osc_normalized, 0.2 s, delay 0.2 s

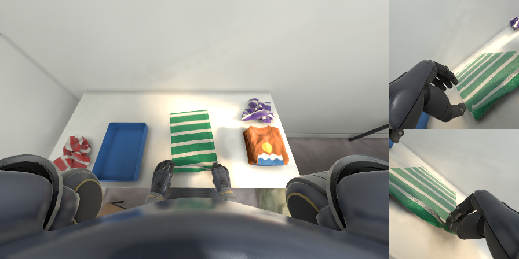R 228 -93 38, 54 11 -83, 82 16 55, 0, tips 13 43 124, 22 50 126, 4 53 126, -13 47 122, -27 49 109. L 218 110 84, 59 -13 -80, -78 17 -60, 40, tips 15 -19 124, 21 -74 125, 4 -74 125, -12 -75 122, -28 -77 109. Base. Head 0 62. Camera 94 0 730, 47 0 -88, 0 -100 0

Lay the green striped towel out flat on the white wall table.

[0.000, 0.000, 0.000, 0.000, 0.000, 0.000, 1.00, 0.000, 0.000, 0.000, 0.000, 0.000, 0.000, 0.000, 0.000, 0.000, 0.000, 0.000, 0.000, 0.000, 0.000, 0.000, 0.035, -0.009, -0.005, 0.013, 0.101, 0.063, 0.53, 0.000, 0.018, -0.003, -0.003, -0.012, 0.000, 0.000, -0.015, 0.000, 0.000, -0.009, 0.001, -0.001, -0.011, 0.001, 0.000, 0.000, 0.000, 0.000, 0.000]
